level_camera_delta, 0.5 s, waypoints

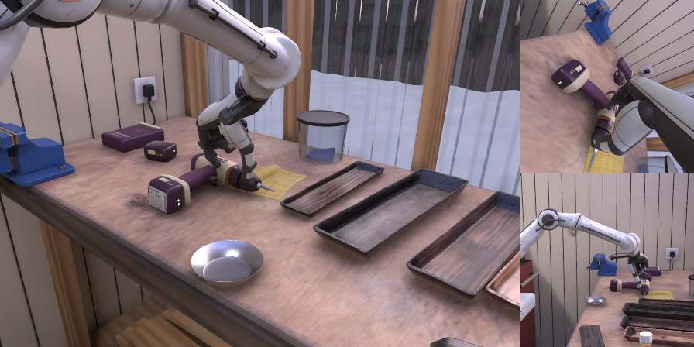R -64 333 844, 14 96 25, -78 -5 62, 46, tips 22 20 176, 20 113 177, 9 62 105, -14 57 94, -30 56 85. Camera 398, 0 38 92, 100 0 0

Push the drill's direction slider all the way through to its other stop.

R501500498498500499501t500500500i501500501m500500500l500500500
